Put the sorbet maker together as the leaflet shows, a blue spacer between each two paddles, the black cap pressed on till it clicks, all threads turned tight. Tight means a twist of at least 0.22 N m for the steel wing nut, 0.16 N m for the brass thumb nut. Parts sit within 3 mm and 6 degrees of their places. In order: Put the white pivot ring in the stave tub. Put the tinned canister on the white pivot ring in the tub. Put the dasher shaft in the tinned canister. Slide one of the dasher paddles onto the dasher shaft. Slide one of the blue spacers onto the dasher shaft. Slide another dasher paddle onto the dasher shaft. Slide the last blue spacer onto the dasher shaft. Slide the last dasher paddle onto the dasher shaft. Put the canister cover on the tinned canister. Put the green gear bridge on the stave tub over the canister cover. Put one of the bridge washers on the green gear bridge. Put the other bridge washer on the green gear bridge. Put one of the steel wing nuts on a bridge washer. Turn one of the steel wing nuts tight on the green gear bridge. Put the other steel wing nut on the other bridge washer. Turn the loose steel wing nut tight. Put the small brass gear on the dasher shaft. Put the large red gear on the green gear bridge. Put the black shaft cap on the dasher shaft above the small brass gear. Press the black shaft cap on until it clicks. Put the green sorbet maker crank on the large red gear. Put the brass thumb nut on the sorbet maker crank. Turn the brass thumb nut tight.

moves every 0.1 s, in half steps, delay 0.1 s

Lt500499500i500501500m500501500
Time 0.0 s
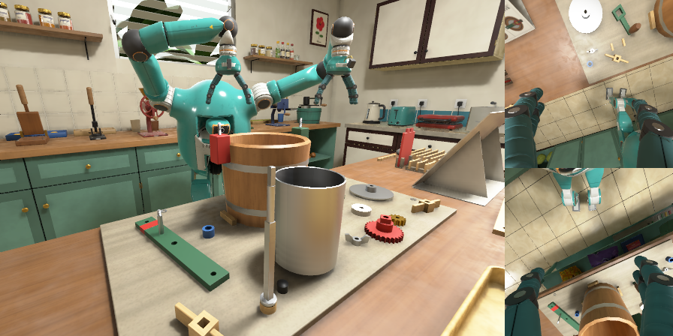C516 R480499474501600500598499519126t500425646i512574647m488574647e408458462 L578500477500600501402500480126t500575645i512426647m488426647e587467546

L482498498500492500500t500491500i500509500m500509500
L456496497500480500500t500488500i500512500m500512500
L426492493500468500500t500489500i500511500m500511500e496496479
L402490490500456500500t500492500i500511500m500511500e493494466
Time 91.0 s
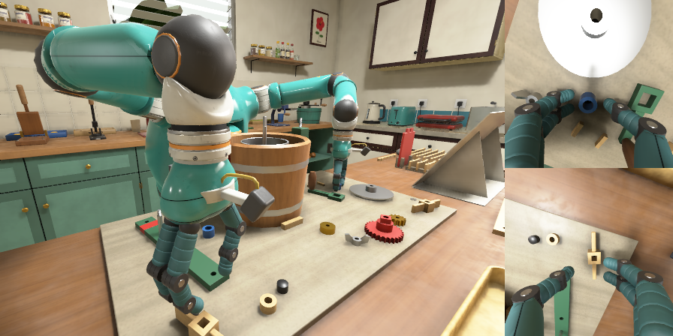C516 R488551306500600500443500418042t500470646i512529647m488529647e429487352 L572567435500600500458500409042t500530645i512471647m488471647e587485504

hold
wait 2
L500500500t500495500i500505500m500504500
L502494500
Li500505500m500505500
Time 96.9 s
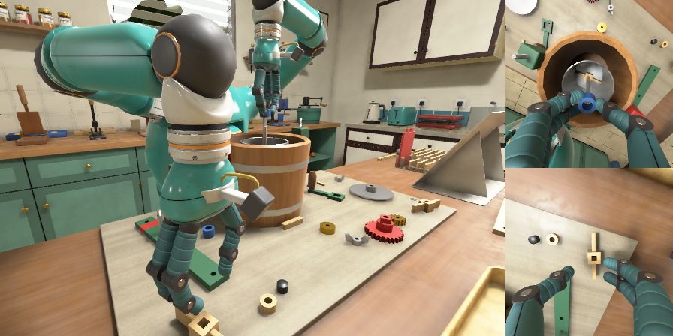C516 R488551306500600500443500418042t500470646i512529647m488529647e429488352 L510505396500600501457500410015t500516645i512485646m488483646e549454459

hold
hold
L498518500
L498538500
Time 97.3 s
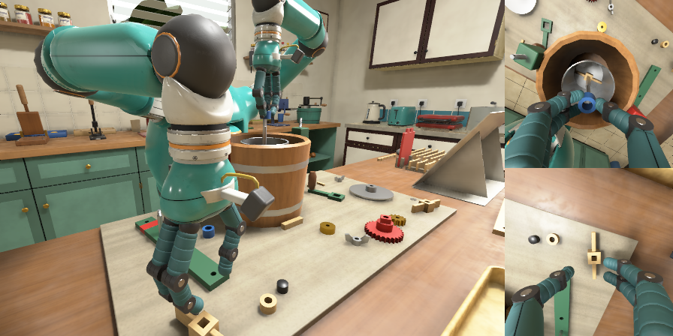C516 R488551306501600500443500418042t500470646i512529647m488529647e429488352 L510506396500600500457500410015t500516645i512485646m488483646e549455459

L500550500
L502550500
L500548500
L500544500e505512495
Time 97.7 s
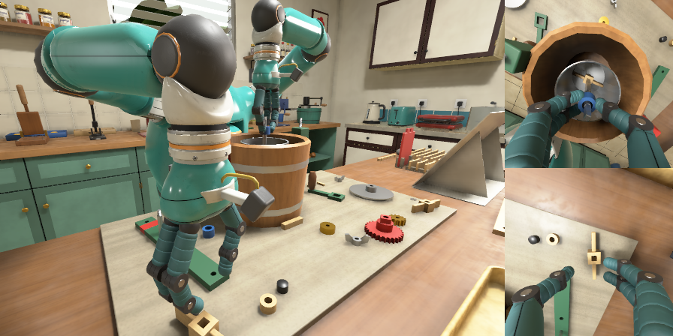C516 R488551306500600500443500418042t500470646i512529647m488529647e429488352 L510517396500600501457501410015t500516645i512485646m488483646e551458457

L500532500
L500520500
L500514500
L500512500
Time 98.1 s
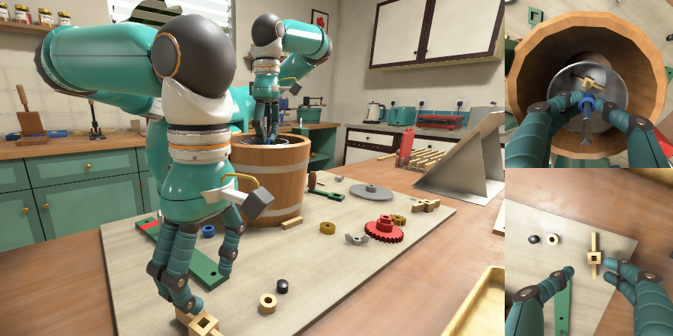C516 R488551306500600500443500418042t500470646i512529647m488529647e429487352 L510523396500600501457501410015t500516645i512485646m488483646e552461457

hold
hold
hold
L500512500
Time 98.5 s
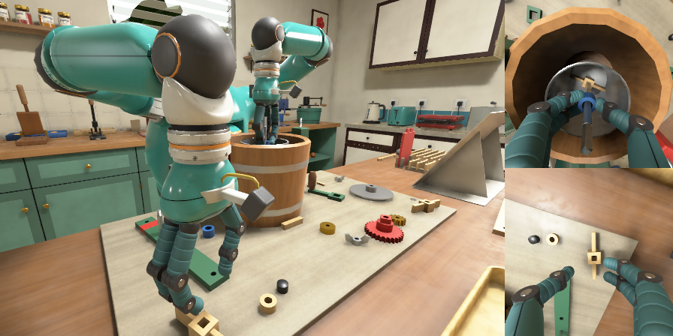C516 R488551306500600500443500418042t500470646i512529647m488529647e429487352 L510524396500600501457501410015t500516645i512485646m488483646e552461456

L500524500
L500524500
L500518500
hold
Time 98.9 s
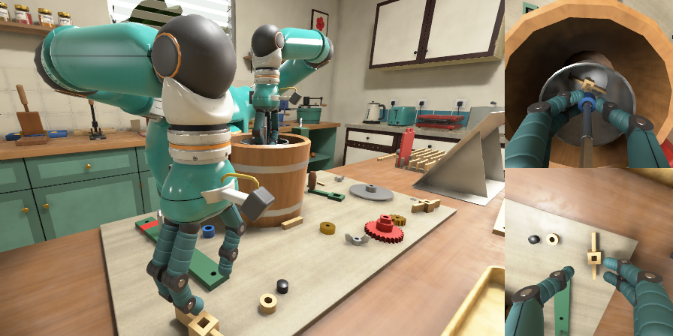C516 R488551306500600500443500418042t500470646i512529647m488529647e429487352 L510528396500600501457500410015t500516645i512485646m488483646e553463456

hold
L500500500
hold
R500504500 Lt500491497i500507498m500507498
R497520493 Lt500497499i500502499m500502499
R494540489500502500500 L500498500t500501500i500499500m500499500
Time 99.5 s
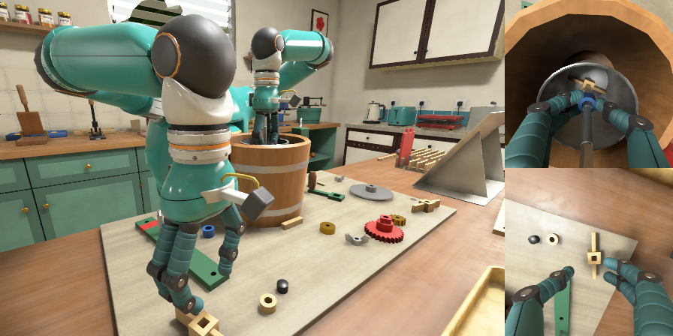C516 R488551306501600500442500418042t500470646i512529647m488529647e429487352 L510529396500600501457500410015t500516645i512485646m488483646e553464456

R494548489 L500496500t500502500i500498500m500498500
R496546491 Lt500503500i500497500m500497500
R498538498 L500496500t500504500i500496500m500496500
R500528500 L500494500t500510500i500489500m500490500
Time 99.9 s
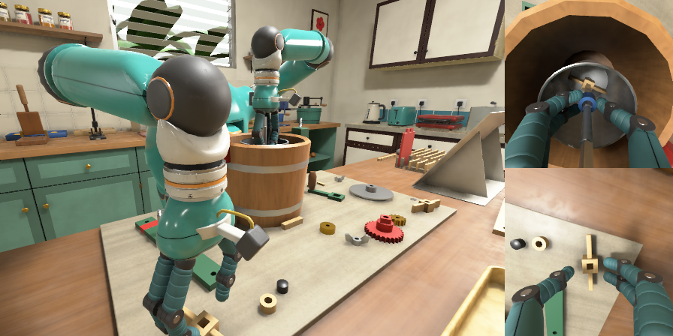C516 R487560304500600500442500419042t500470646i512529647m488529647e430492352 L510529396500600501457500410020t500519646i512483647m488481647e553463456

R500514500 L500474500t500508500i500491500m500493500
R498504500 L500452500
L500426500t500502500
R500500500 L500410500
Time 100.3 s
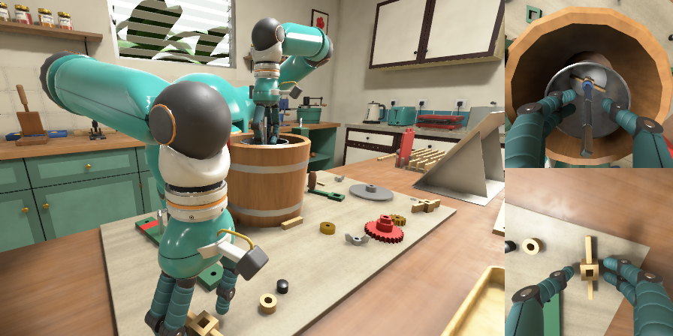C516 R487564304500600500442500419042t500470646i512529647m488529647e430494352 L510523396500600501457500410037t500528646i512474647m488473647e552461457

L500416500
L500436500
L500464500
L500488500
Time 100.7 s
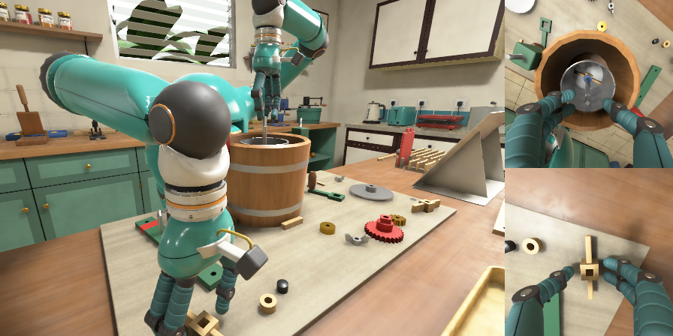C516 R487564304500600500442500419042t500470646i512529647m488529647e430494352 L510506396500600500457500410039t500528646i512473647m488473647e549455459

hold
hold
R498500500t500505500i500494500m500495500
R498502502
Rt500505500i500494500m500495500
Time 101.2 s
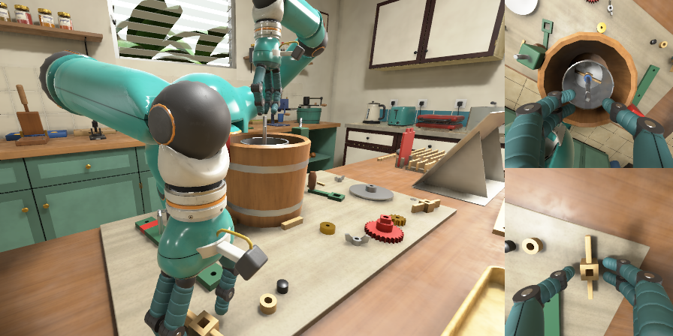C516 R487564304500600500442500419037t500472646i512527647m488527647e430494352 L510504396500600500457500410039t500528646i512473647m488473647e549454459

Rt500505500i500494500m500495500
Rt500505500i500494500m500495500
Rt500505500i500494500m500495500
Rt500505500i500494500m500495500
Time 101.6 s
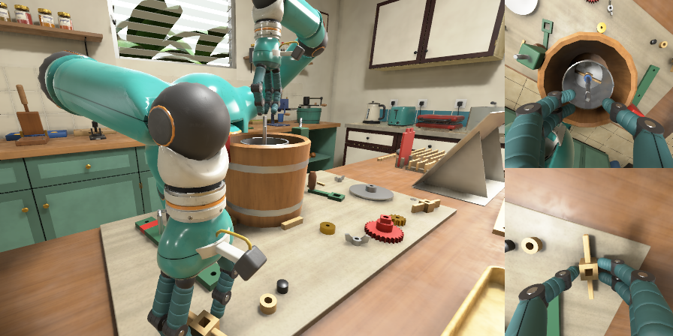C516 R487564304500600500442500419025t500478646i512520647m488521647e429494352 L510504396500600501457500410039t500528646i512473647m488473647e549454459

Rt500501500i500498500m500499500
Rt500505498i500495498m500497499
Rt500510496i500491496m500493497
Rt500514494i500489495m500490496
Rt500513495i500490496m500491497
